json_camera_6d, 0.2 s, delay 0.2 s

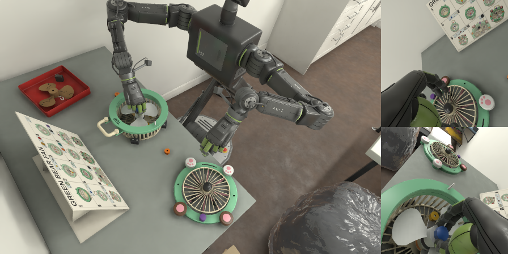R -230 -80 1119, -11 59 80, 48 74 -47, 19, tips 15 29 124, 24 63 125, 6 64 125, -10 40 61, -21 40 55. L 77 71 924, -12 60 79, 68 -53 51, 57, tips 15 -11 124, 24 -82 125, 6 -83 125, -10 -40 66, -21 -40 59. Base. Camera 962, 12 -60 -79
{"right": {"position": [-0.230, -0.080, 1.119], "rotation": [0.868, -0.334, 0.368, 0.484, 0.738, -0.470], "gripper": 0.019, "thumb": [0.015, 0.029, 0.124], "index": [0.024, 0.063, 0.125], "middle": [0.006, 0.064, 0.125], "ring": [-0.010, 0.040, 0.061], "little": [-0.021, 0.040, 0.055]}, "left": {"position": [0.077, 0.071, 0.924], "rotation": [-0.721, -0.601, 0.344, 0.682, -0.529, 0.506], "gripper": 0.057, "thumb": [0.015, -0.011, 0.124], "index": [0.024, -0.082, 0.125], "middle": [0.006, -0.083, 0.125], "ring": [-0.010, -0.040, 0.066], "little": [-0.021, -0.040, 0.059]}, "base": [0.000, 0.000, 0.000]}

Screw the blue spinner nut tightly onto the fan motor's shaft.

{"right": {"position": [-0.231, -0.081, 1.119], "rotation": [0.992, 0.091, 0.083, -0.025, 0.809, -0.588], "gripper": 0.004, "thumb": [0.018, 0.053, 0.115], "index": [0.022, 0.050, 0.121], "middle": [0.006, 0.054, 0.121], "ring": [-0.010, 0.041, 0.058], "little": [-0.021, 0.041, 0.051]}, "left": {"position": [0.077, 0.071, 0.924], "rotation": [-0.722, -0.601, 0.344, 0.681, -0.529, 0.506], "gripper": 0.057, "thumb": [0.015, -0.010, 0.124], "index": [0.024, -0.083, 0.125], "middle": [0.006, -0.083, 0.125], "ring": [-0.010, -0.040, 0.066], "little": [-0.021, -0.040, 0.059]}, "base": [0.000, 0.000, 0.000]}
